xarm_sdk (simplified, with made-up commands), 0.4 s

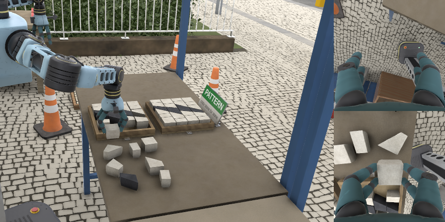R 320 -370 938, 0 -1 -100, -93 36 0, 48, tips 19 -30 131, 19 34 131, -19 33 131, -19 -31 131. L 352 404 1090, 0 0 -100, 0 -100 0, 112, tips 19 66 131, 19 -66 131, -19 -66 131, -19 66 131. Base. Camera -347 -1484 1646, 58 69 -44, 78 -62 7
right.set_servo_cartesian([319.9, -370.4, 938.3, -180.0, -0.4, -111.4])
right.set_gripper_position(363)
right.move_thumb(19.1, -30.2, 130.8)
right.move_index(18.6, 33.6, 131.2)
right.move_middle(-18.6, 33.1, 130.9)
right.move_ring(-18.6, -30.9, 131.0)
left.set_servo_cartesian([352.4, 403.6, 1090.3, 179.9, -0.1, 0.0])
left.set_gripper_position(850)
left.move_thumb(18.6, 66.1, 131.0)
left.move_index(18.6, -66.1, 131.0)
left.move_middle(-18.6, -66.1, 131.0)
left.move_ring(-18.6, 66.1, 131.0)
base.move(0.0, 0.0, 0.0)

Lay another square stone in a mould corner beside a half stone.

right.set_servo_cartesian([350.0, -264.7, 937.5, -180.0, 0.3, -110.4])
right.set_gripper_position(251)
right.move_thumb(19.0, -14.5, 127.6)
right.move_index(18.6, 8.7, 125.2)
right.move_middle(-18.6, 8.6, 124.9)
right.move_ring(-18.6, -8.1, 125.1)
left.set_servo_cartesian([352.2, 403.9, 1090.2, 179.9, -0.1, 0.0])
